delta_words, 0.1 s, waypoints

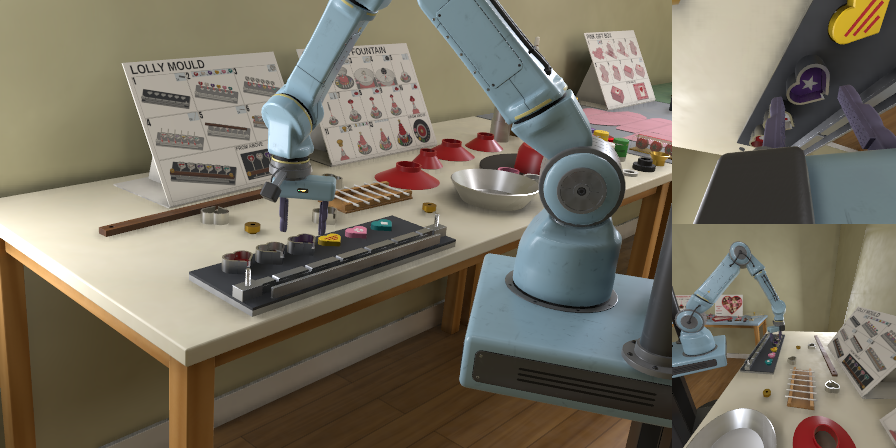R -51 462 1257, 0 100 1, 100 0 -6, 54. Base. Camera 1303, 2 34 94, 100 -7 0

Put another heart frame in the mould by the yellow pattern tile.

R right 6 up 10 away 44 tipaway 0 open 4 B500500500
